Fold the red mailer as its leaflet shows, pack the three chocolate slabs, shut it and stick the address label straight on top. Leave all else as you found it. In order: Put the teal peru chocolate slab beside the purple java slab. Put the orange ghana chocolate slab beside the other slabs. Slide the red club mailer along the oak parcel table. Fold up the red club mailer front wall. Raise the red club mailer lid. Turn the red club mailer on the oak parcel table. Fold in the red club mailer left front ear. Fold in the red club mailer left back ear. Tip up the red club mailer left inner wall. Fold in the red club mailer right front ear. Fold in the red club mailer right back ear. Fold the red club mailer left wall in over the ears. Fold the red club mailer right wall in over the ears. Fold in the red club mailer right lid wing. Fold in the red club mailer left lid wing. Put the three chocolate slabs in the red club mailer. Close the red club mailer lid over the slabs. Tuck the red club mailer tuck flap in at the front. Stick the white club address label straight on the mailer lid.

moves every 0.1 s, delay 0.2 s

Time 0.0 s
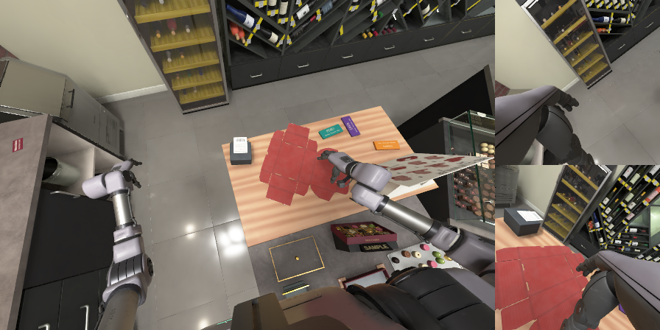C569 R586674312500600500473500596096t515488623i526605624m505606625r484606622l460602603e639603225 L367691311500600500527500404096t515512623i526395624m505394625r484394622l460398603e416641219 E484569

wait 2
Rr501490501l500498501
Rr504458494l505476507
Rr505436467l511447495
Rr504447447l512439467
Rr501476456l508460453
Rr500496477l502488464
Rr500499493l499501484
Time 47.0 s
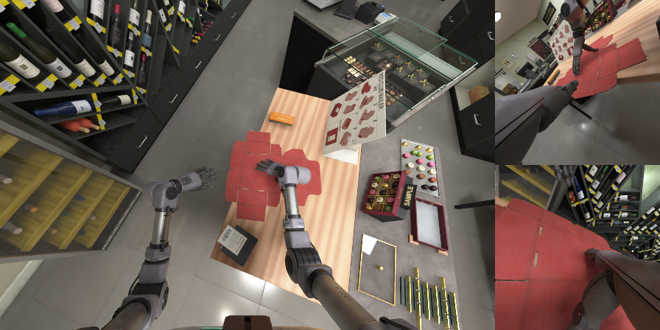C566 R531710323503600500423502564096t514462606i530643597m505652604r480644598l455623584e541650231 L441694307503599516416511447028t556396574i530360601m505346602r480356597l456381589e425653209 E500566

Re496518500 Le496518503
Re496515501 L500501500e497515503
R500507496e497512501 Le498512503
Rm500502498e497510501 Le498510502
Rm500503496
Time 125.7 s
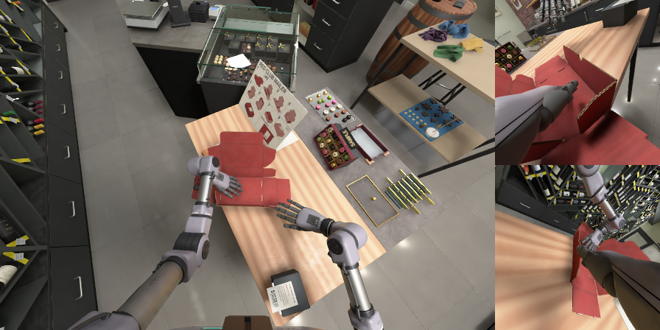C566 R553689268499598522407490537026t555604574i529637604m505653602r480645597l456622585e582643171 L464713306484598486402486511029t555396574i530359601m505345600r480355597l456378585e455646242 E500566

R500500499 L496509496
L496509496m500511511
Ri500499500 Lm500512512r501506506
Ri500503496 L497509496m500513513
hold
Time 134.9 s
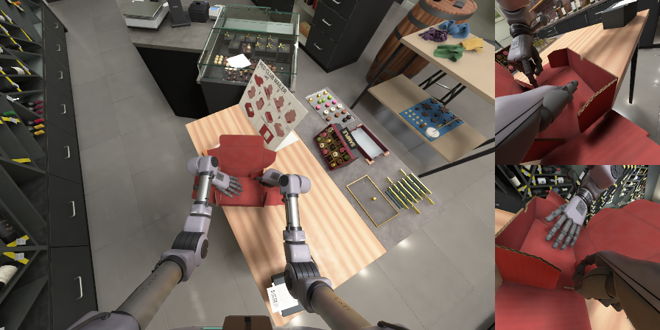C566 R522708316491599512414486549000t533578594i526610621m505540564r489538559l473536554e540652221 L464713307487598486401488512028t555396574i530359600m505346602r480356598l456378585e454646243 E500566

R504498495497500500500
R513493488492501499500
R522488482486503498500
R529489483483504498500
R532493489483505498500
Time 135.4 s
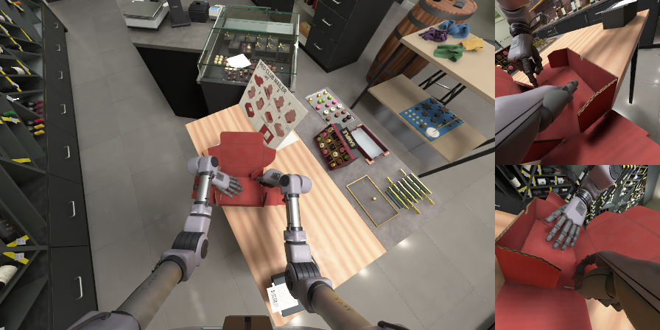C566 R524707314492599508414489550000t533578594i527611621m505540564r489538559l473536554e541653221 L464713307487598486401488512028t555396574i530359600m505346602r480356598l456378585e454646243 E500566

R532496496484507497500i500499500 Lm500524519
R529498500486509497500
R523498499493506499500 Lm500524519
R518497495501501502500
R516496491507496506500 Lr500500501
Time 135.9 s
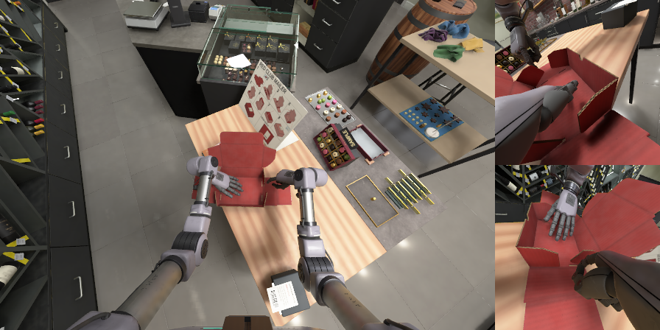C566 R540703308495598480421508561000t533578594i526610621m505540564r489538559l473536554e553652226 L464713307487598486401488512028t555396574i530359600m505347602r480356598l456378585e454646243 E500566

R516494489511493509500 Lm500524520
R516492489513492510500
R515492489514492510500
R514492490514492510500
R514493490513492510500
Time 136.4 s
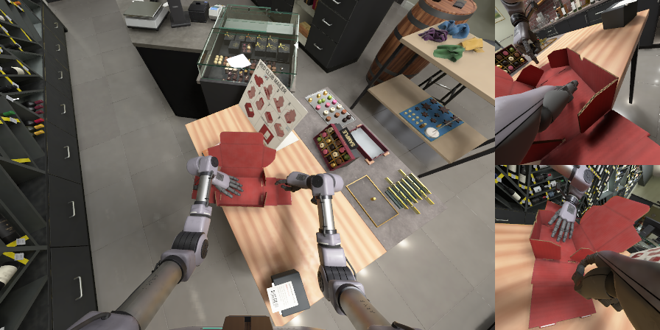C566 R549700305485599492417492555000t533578594i526610621m505540564r489538559l473536554e568653218 L464713307487598486401488512028t555396574i530359600m505347602r480355597l456378585e454646243 E500566

R513492491513492510500
R512493492512492510500
R507496495507495506500 Lr500501501
R502499498
R499500499500500501500
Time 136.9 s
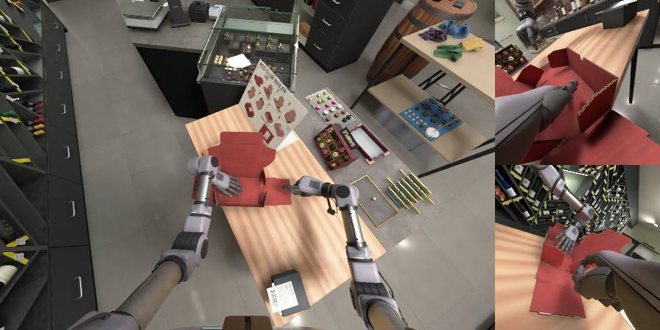C566 R556695301467594513414465536000t533578594i526610621m505540564r489538559l473536554e588648209 L464713307487598486401488512028t555396574i530359600m505347602r480355597l456378585e454646243 E500566

Lr500500499
hold
Ri500501500 Lr500501500
Rt505502500i501506498m500499505r500499501 Lr500501502
Rt514509497i502514493m500504534r501496515l500498506 Lr500502502
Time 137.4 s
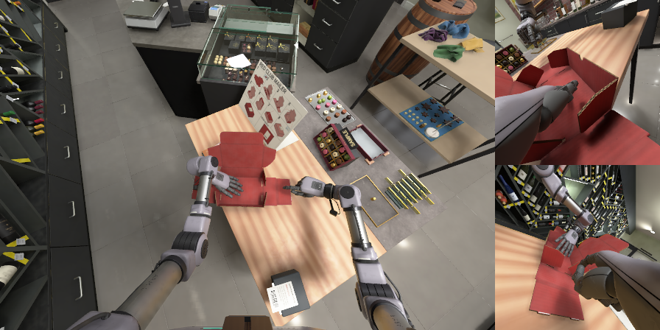C566 R556695301465593514414462534000t533578594i526610621m505540564r489538559l473536554e590647209 L464713306487598486401488512028t555396574i530359600m505347602r480355596l456378585e454646243 E500566

Rt520516491i503526482m500545561r499518551l500504530
Rt518521483i503526480m500604539r495572557l492540549
Rt509518482m500609504r491607524l484579531 Lr500502502
Rt500511488i501508492r492591490l484577506 Lr501502503
Rt498504496i500503496
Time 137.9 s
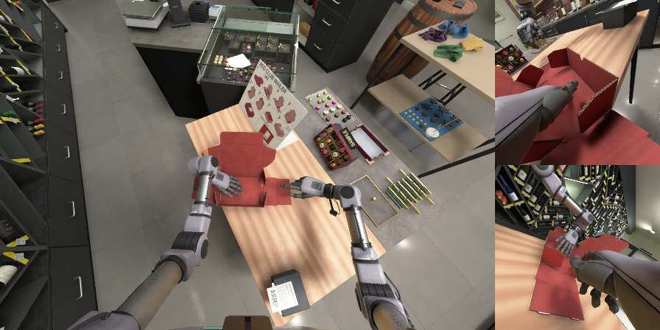C566 R556695301465593514414462534000t554592587i529634606m505580626r488552609l473540585e590647209 L464713307487598486401488512028t555396574i530359600m505347602r480355597l456378585e454645243 E500566

Rt499502498m500506494r499512489l497514490
R498502499500499501500i500501499r500504496l498507493 Lr500501502
R485509503500495504500l499506494
R470516508500490508500
R462518510499487511500r500501498
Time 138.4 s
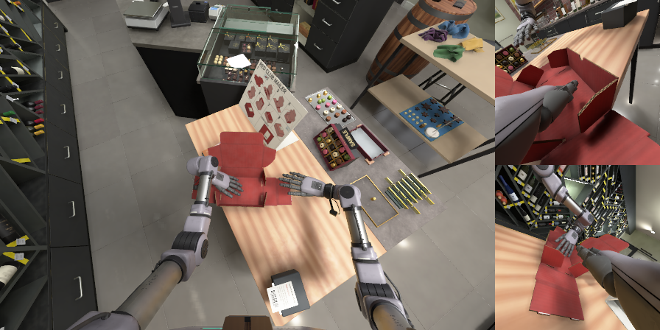C566 R556695301464592514414462534029t556604575i530643597m505653602r480644599l457617590e590647209 L464713307487598486401488512028t555396574i530359600m505347602r480355597l456378585e454645243 E500566

R461518511499486512500 Lr500501501
R462519511499486511500
R463519510499487510500r500501498
R471518507500490508500 Lm500524520r500501500
R480516504500493506500
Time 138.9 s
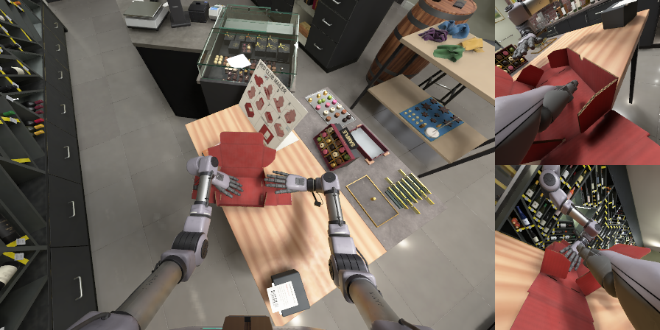C566 R537704306446584503417446515029t556604574i530643597m505653602r480643600l456622586e573649230 L464713307487598486401488512029t555396574i530359599m505347602r480355597l456378585e454646243 E500566

R490514500499496503500 Lr500501501
R496512497r500503497 Lr501502502
R500509491 Lm500523520
R499506487r500502498l500501499
R498506485r500501499 Lr501503503
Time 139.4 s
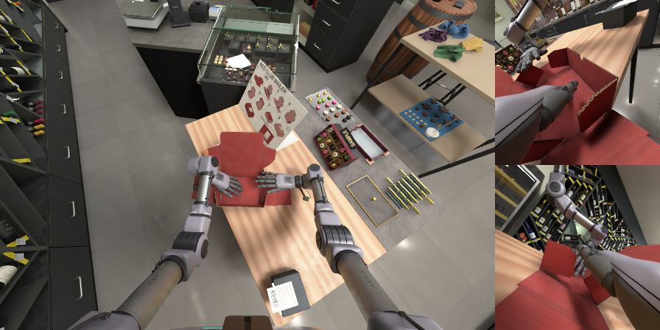C566 R526711308438578496422438505029t556604574i530643597m505653602r480643600l456622586e566643248 L464713307487598486401488512029t555396574i530358599m505346602r480355597l456378585e454646243 E500566

R498506487l500500499 Lr500502502
R498507487
R498509486 Li500498497
R498511487501500499500t506498501l500499502
R499513488503500498500l500499502
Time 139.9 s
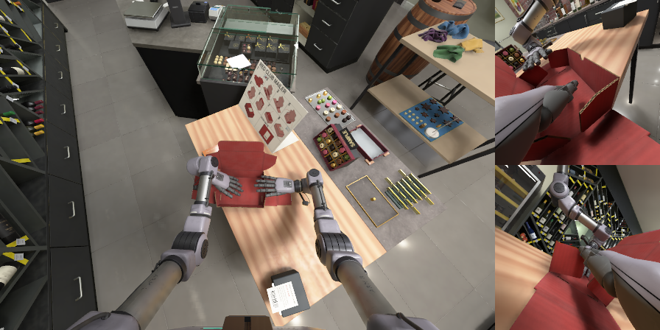C566 R526713303437578496422437506027t549606574i530643597m505653602r480645598l455623584e566646241 L464713307487598486401488512029t555396574i530358599m505347602r480356597l456378585e454646243 E500566

R499516490505500497500t510496501
R499519492507500497500t514495501 Lr500501502
R499520493508499497500t518494501l500498502
R499516495508500497500l501495505 Lr501502503
R501512497t502499499i500497504 Lm500523519
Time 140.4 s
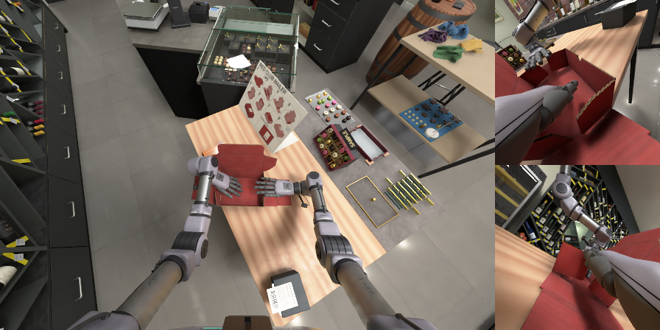C566 R525715302437577499423437504026t546607574i530643597m505653602r480645597l455625582e566647240 L464713307487598486402488513028t555396574i530359600m505346602r480356597l456378585e454646242 E500566

Rt499501499i499494508
R500510493i499492510
Rt499501500i499491511l501496505
Ri499491512l501496506
Ri499491511l501495506
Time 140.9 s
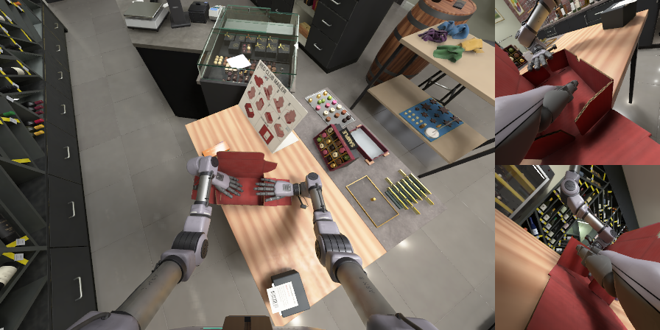C566 R525717303437577505423437500032t557604574i531649589m505653602r480645597l455624582e565646241 L464713307487598486401488513028t555396574i530359600m505347602r480356598l456378585e454646242 E500566

Rt501500500i499491512
Ri499492510l501494507 Lr500501502
Rt499500500i499491511l502492509
Ri498488513l502492509 Lr500501501
Ri498488513l501494507
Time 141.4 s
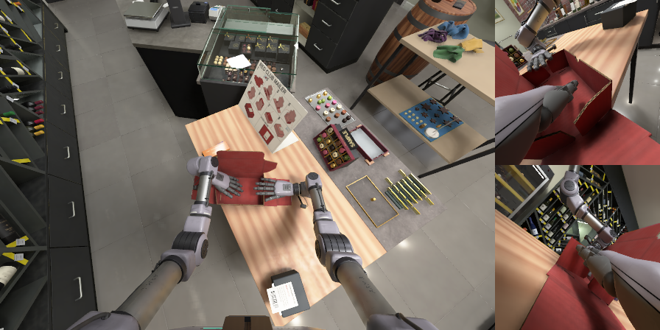C566 R525716303436577505423436500032t557604574i531648591m505653602r480645597l455623583e565646241 L464713307487598486401488513028t555396574i530359600m505347602r480356598l456378585e454646242 E500566

Ri498487512l502494508 L495510494r500502502
Ri498487512 Lr501500500
Ri499492507
R499515488i499494505l502491509 Lr500500499
R498515490501499496500i499495503l502491510 Lm500521518r500500499
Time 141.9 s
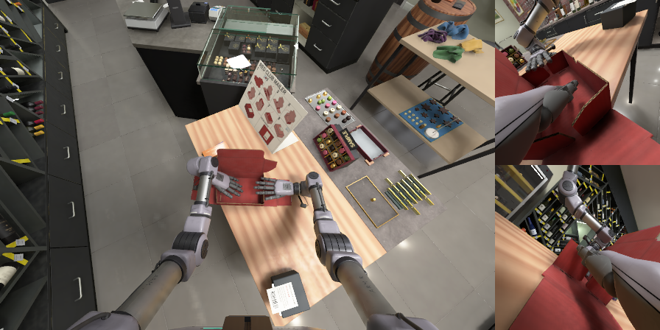C566 R525716304436577505423436500028t555604574i530641600m505653602r480645597l455623584e566646241 L464713307487598486402489513028t555396574i530359600m505347603r480357599l456378585e454646242 E500566

R497515491l502491509 Lm500521517r500500499
R497514492i499495502l502493507 Lr500499498
R497511495500499496500i499495503
R498511496500499497500l502493507 Lr500499498
R498511497i500497503 Lr500499497
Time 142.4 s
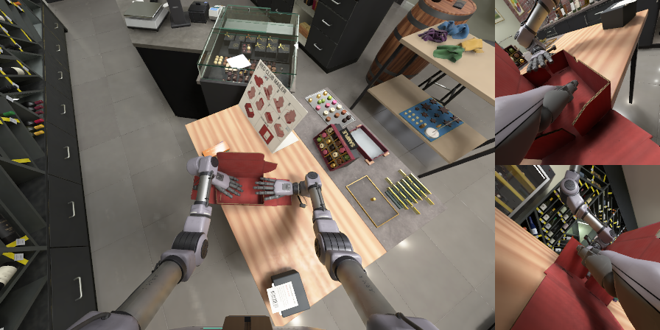C566 R524716304436577507423436498028t555604574i530640599m505653602r480645597l456623585e565646242 L464713307487598486401489512028t555396574i530359600m505347602r480356599l456378585e454646242 E500566

R498511497499500497500t499500500i500497504 Lr500498496
R497511497i500498503r500497503l502492508 Lr500498495
R498511497i499497505 Lr500497494
R498511497498500497500t499500500i499497505r500498502 Lr500497494
R498511496t497501500i499496505r500501498 Lr500499498
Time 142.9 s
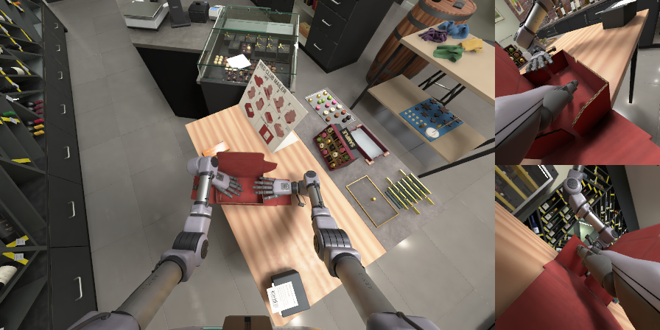C566 R523717306436577508423436496029t556604574i530642597m505653602r480645598l455623583e564644245 L464713307487598486401488512028t555396574i530359600m505347602r480354597l456378585e454646242 E500566

R498512495i499495506l502490510 Lm500522519r500502503
Rt497501501r500501498l502490511 Lr501504506
R499511494i499495506 Lr500502504
Rt496502501i499496505r500501500 Lr500501502
Rt498501500r500500501l502490511 Lm500522520
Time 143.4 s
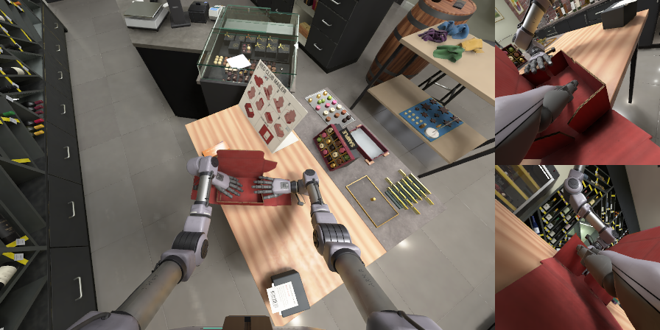C566 R523718307436576509423436494029t556603574i530642598m505653602r480645597l455624583e564643249 L464713307486598486401488512029t555396574i530359600m505346601r480354595l456378585e454646242 E500566

Ri500497504 Lr500501502
R500512493t499500500r500500499l503489512
Rt498501500r500500499 Lr500502502
R500513492r500499500l503488513 Lm500521519r500501501
R500513492r500499501l503487514 Lr500501501
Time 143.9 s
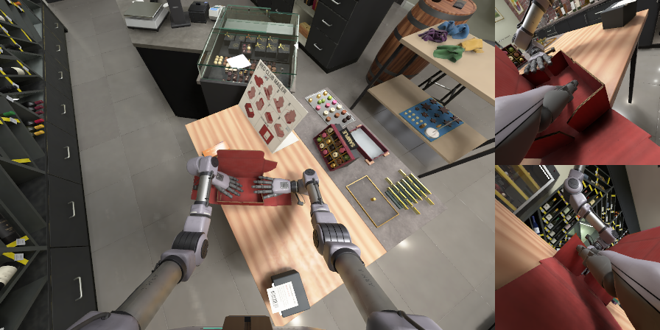C566 R522717307436576509423436494030t556604574i530644596m505653602r480646597l455624582e564642249 L464713307486598486401488512029t555396574i530359600m505346601r480354597l456378585e454646242 E500566

Rt499500500 L496506495r500502502
Rr500500501l503485515 L496500494r500502502
L496495495
Rt498501500l504484515 L495491495m500521517
Rl504485515 L489483495499499505500m500520515r500499499
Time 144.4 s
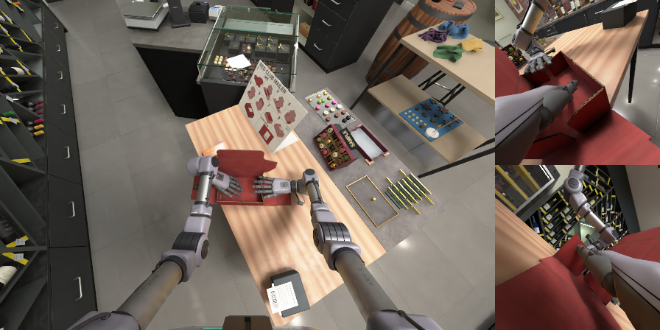C566 R522717307436576509423436494030t556604574i530644596m505653602r480645597l455625582e563642250 L464712306485598486402487512028t555396574i530359600m505348604r480356598l456378585e454646242 E500566

Rl504485515 L482473494499499501500m500514509
R500512491i499494505l504485515 L473467495499499497500m500497498
Rt499500500 L465469495500498495500m500484488
Ri499495504l504484515 L459472495501497494500m500483487
L457475495502497493500m500487489
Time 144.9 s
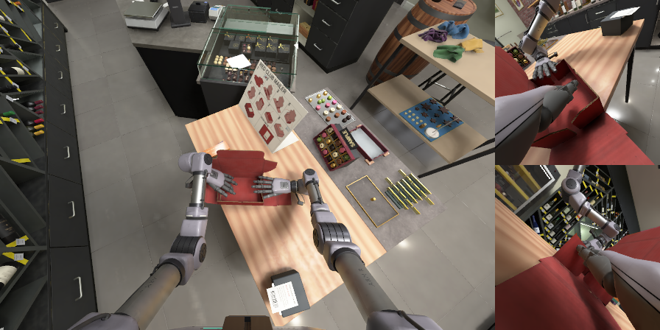C566 R522717307436576510423436493029t556604574i530643597m505653602r480645597l455624584e563642249 L457700305485598485402486510017t555396574i530359600m505369621r480355598l456378585e451647240 E500566

Ri500498503l504483515 L455484495503496491500m500492492
Rt498501501l504484514 L451494493504495490500m500495494
L447503493504494489500m500497496
L448508494505493489500
Ri499495505 L448511493506493489500
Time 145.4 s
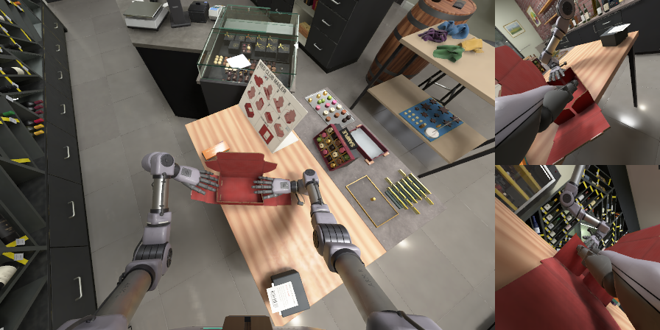C566 R522717307436576510423436493029t556604574i530643597m505653602r480645597l456622585e564643248 L435690304500599490400500503028t555396574i530359600m505348604r480355598l456378585e422647234 E500566

Ri499495506 L450513493506493489500
Rt499500500 L453519492504491491500
R501512494i499495506 L457528490502489495500
Rt499501500i499496505 L474533488501489498500
L494533489501490499500
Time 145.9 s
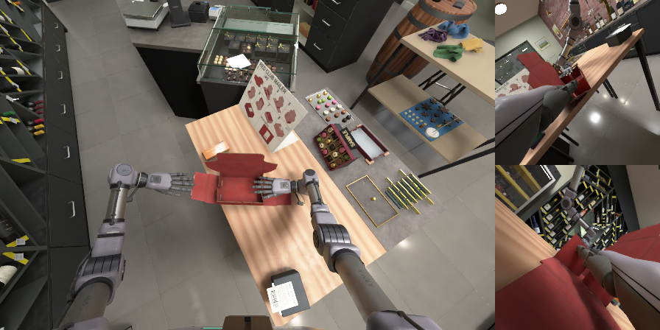C566 R522717307436576510423436493029t555604575i530643597m505653602r480645597l456621586e564643248 L408696301520598500402520490028t555396574i530359600m505347602r480355598l456378585e396638226 E500566

R501512493 L511527492500493500500
Rt500500499i499495506 L521519494500496501500
Rt499501499l503485513 L526512496
Ri499494507 L529507497
Ri499494507 L528499500500502500500
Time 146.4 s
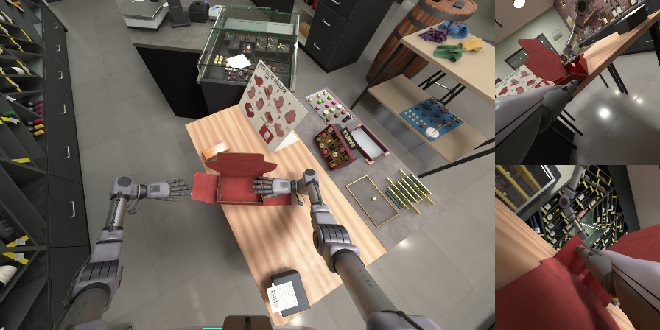C566 R522717307436576510423436493030t556604574i530644596m505653602r480645597l456621586e563643248 L406710298522598505406522476028t555396574i530359599m505347602r480355598l456378585e397640222 E500566

L525490501500504500500
Rt499500501l503486513 L525485502500505500500
Rt500500501 L524485503500506500500
L526488504500508499500
Rt499500500 L527489506499509499500
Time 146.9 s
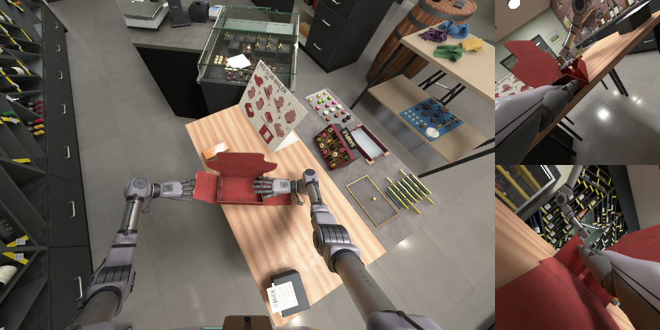C566 R522717307436576510423436493029t556604574i530644597m505653602r480645597l456621586e563643248 L421708298521598504404521480028t555396574i530358599m505347602r480355598l456378585e404644219 E500566

Ri499495505 L520493504499507500500m500499499
L509498501
L502501498500501500500
Rt498501501 L500501498
Lm500499498
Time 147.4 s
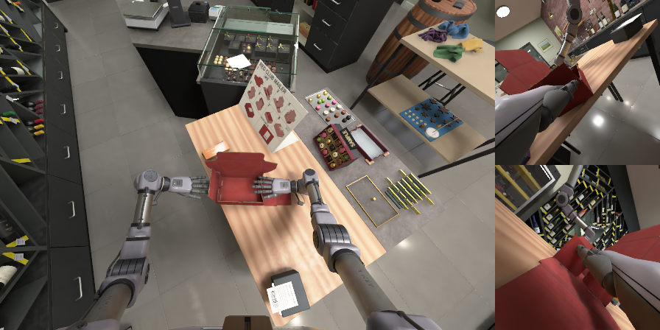C566 R522717307436576510423436493028t556604574i530642598m505653602r480645597l456622585e563643248 L432703301522598501403522492028t555396574i530358599m505347603r480355598l456378585e411647224 E500566

hold
Rt499500500 Lm500498498
Ri499497503 L500501498m500499499
L500501497
Lm500499498
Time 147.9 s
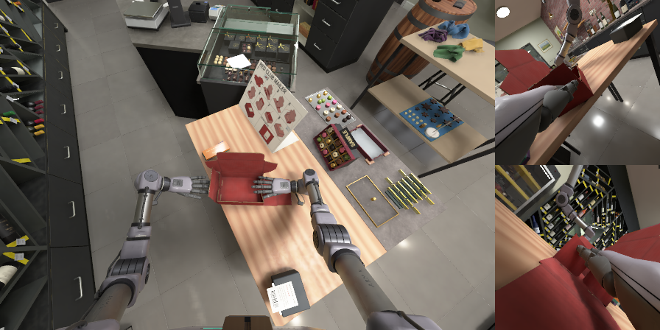C566 R522717307436576510423436493028t555604575i530642598m505653602r480645597l456622585e564643248 L432703301522598501403522492028t555396574i530358599m505347602r480355598l456378585e411647224 E500566

Rt499501500
Rt501500500 Lm500499499
Rt499500500 Lm500498499
Rt499500500
Ri499497504 Lm500499500
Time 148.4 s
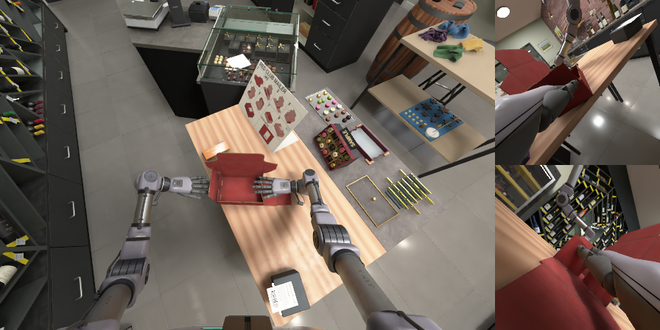C566 R522717307436576510423436493029t556604574i530642597m505653602r480645597l456622585e563643248 L432703301522598501403522492028t555396574i530358599m505347602r480355598l456378585e411647224 E500566

Lt513510506i500503504m500503503r500502502
Rt498501500i499497504 Lt523536523i498515515m500513511r502523516l502510509
Ri499497504 Lt512566540i497527521m500529519r507575518l509543519
Lt476588545i497528519m500540518r509599483l516576500
Rl504484514 Lt445583530i498522512m500535515r506576455l514572467
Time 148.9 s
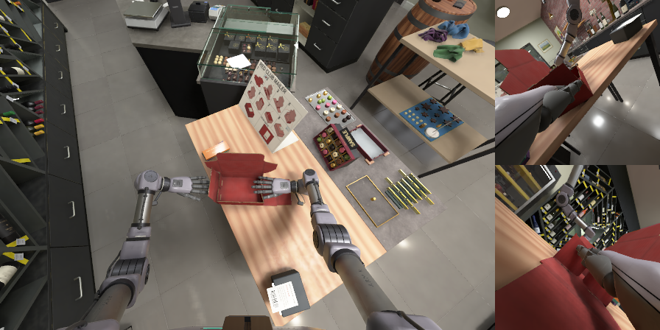C566 R522717307436576510423436493030t556604574i530644596m505653602r480645597l456622585e564643248 L432703301522598501403522492034t567406580i530362604m505351607r480360603l456380587e411647224 E500566

Lt449551512m500524508r502533452l508542459
Lt470529499m500512502
Lt487512497i500502501m500508501r500501491
Lt493507498m500506500l500500496
Lm500499500
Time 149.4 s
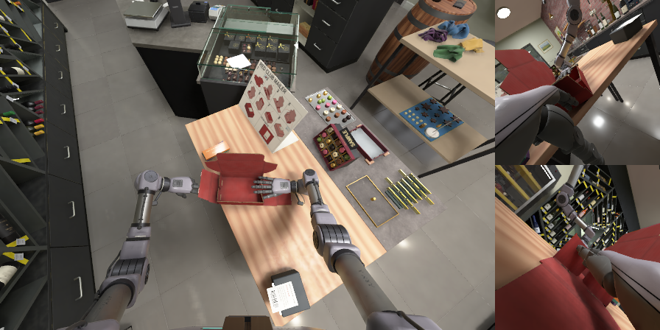C566 R522717307436576510423436493030t556604574i530645595m505653602r480645597l456622586e563643248 L432703301522597501403522492096t523506625i526393624m505392625r489459569l473462564e411647224 E500566

Ri499495506l503486513 L500499499501501499500t497496501i499505501m500500499
L500494499507503497500t499491501i499508501m500503499l500500499
L500488498512505494500t499489501i499511501m500508500
Ri499494506 L500485497515505493500t500490500i499510500m500510500
Ri499494507 L500485499515505493500t500491500i499510500m500511500
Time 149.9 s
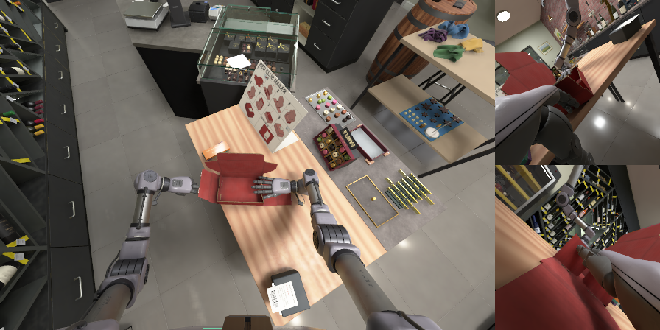C566 R522717307436576510423436493030t556604574i530644596m505653602r480645597l456622585e563643248 L432702301524597505403524495095t515508624i525399625m505398625r489460566l473462560e410647223 E500566

L502487499514505492500t500490500i499510500m500511500
L505488499511505492500t500494500i500505500m500506500
Ri499495506 L511491498506504492500t500494500i500505500m500505500
Ri499495505 L517493499502503491500t500499500i500501500m500501500
L521495499500503491500t500487499i500507500m500506499r500500499l500500499
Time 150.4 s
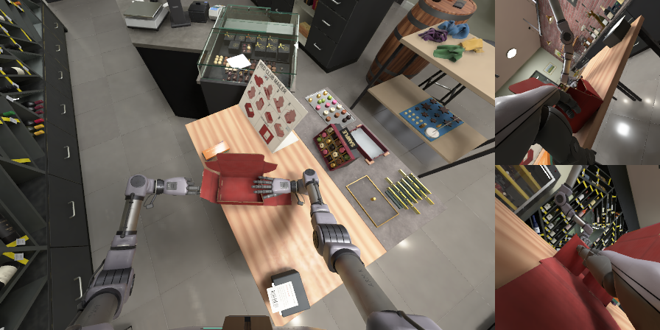C566 R522717307436576510423436493029t556604574i530644596m505653602r480645597l456622585e564643248 L433694302538589526407536511064t515493624i524414626m505414625r489460566l473462560e403644217 E500566

L521496498499503492500t501471496i499514499m500514498r500500497l500500497
Ri499495505 L521497498500503490500t503462490i498520497m500519495
L521499499500503490500t500508501i500496500m500496501r500500501l500500501
Rl504484513 L522501499499503491500t499522503m500488502
Ri499497504 L522502498499503492500m500482504
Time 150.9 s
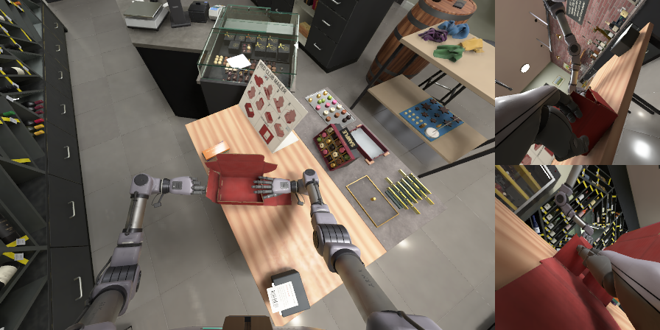C566 R522717307436576510423436493028t555604574i530642598m505653602r480645597l456622585e563643248 L445690302554581525416551517023t516467621i523428625m505428623r489460563l473462557e407646220 E500566

L522503497500502494500m500489501r500500501
Rl504484513 L522504497500501496500i500499500m500493501
L521509497m500496500
L519513497500501498500m500499500
L516517497500501498500i500496500m500504499
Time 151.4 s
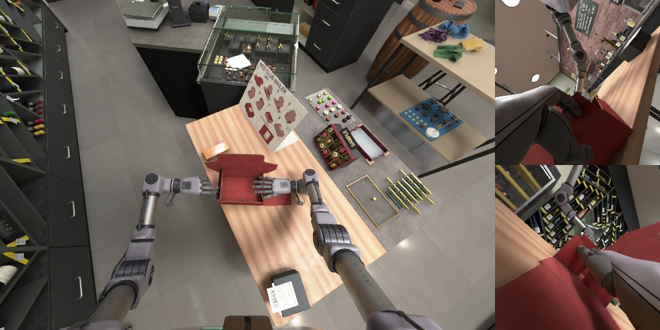C566 R522717307436576510423436493029t555604574i530643597m505653602r480645597l456620587e564643248 L457691302565573522424561521057t515488624i523420625m505413626r489460566l473462560e415648223 E500566

L512519497499500498500i500495500m500506499
Rl503486512 L507514498
L502506498500500501500
Ri499496504
Rl503486513 Li500501500
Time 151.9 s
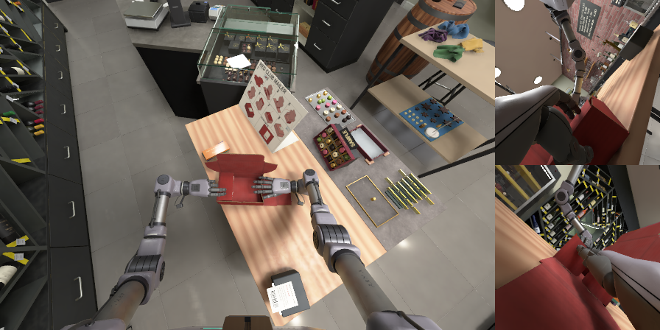C566 R522717307436576510423436493029t555604574i530643597m505653602r480645597l456620587e563643248 L464698302568570521427565521058t515489624i524416625m505417625r489460566l473462560e421650226 E500566

Ri499496504 Lt500498500m500502500
L503504498500499503500t500495500m500505500
Ri499496504l503487513 L505506498500498506500
Rt499500500i499497503 L505506497500497509500t500495500m500505500
Ri499498503l503487513 L502505497500496512500t500496500m500499500
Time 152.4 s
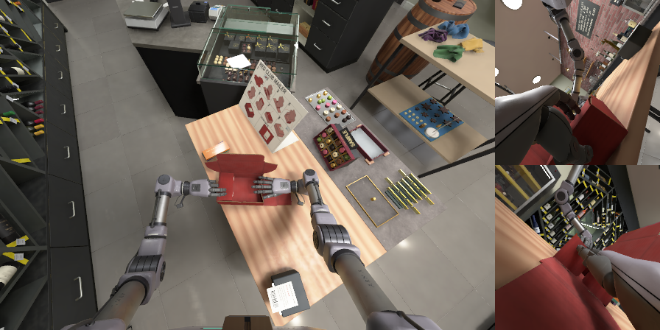C566 R522717307436576510423436493028t555604574i530642598m505653602r480645597l456622586e564643248 L464698302566572522425563521055t515487624i524415625m505419625r489460566l473462560e422650225 E500566

Rl504485514 L501504498500496513500t500496500
Rt498500500l504484515 L501504498500496512500t500497500
Rt498501500 L500504498500497511500t500497500
Rt498501500l503486513 L500503498500497510500t500497500
L500503498500497509500t500497500
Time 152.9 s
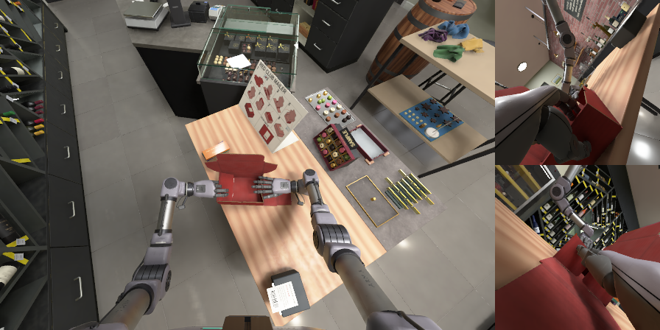C566 R522717307436576510423436493029t556604574i530643597m505653602r480645597l456623585e564643248 L465701302549583526413547516048t515481624i524415625m505420625r489460566l473462560e427653219 E500566

L500504498500498508500t500497500
L499504498500498507500t500497500
L498504498500498507500
Rl503487512 L498503498500498506500t500498500m500500501
L498503498500498506500t500498500
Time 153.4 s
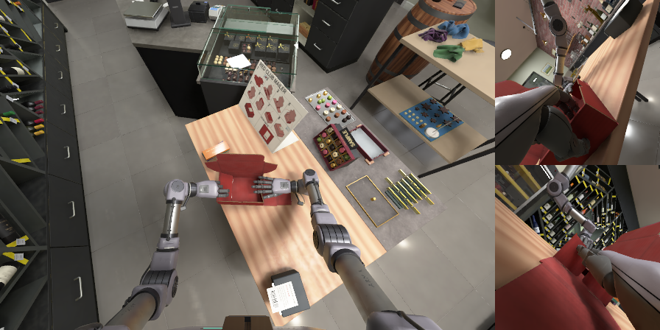C566 R522717307436576510423436493029t556604574i530643597m505653602r480645597l456622585e563643248 L464702302534590528406532512045t515477624i524415625m505419625r489460566l473462560e432654215 E500566

Rl503486512 L497503498500498505500t500498500
Rl503486513 L498503498500499505500t500498500
L498503498501499505500t500498500m500501499
Rl503486513 L498503498502498506500t500498500
L497504498502498507500t500498500
